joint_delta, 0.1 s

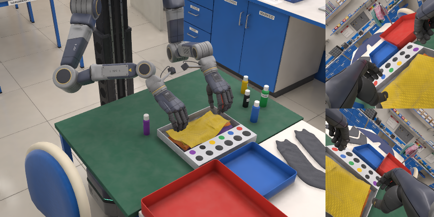R joints 45 46 -88 98 13 -60 48, 561 -104 113, 19 6 -98, 97 15 20, 32, tips 15 23 124, 21 70 126, 4 70 125, -13 70 122, -28 73 109. L joints -8 17 -8 97 -4 -64 10, 564 83 114, 19 -5 -98, -97 13 -20, 42, tips 14 -19 125, 21 -75 126, 4 -75 125, -13 -76 122, -28 -78 109. Torso joints 636. Base. Camera 1420 -798 958, -66 48 -57, 58 81 0

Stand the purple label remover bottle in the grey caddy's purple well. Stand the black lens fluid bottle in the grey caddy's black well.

R500499500499500501500501t500500500m500500500r500500500l500500500 L500500500499500501500499t500500500l500500500 B498501500
